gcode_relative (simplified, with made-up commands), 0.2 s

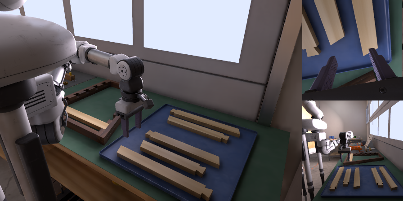R 470 -147 98, 0 1 -100, -100 5 0, 58. Base. Camera -41 -530 525, 77 46 -44, 52 -85 2

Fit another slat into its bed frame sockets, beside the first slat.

G91 G1 X-16.5 Y-48.1 Z-6.7
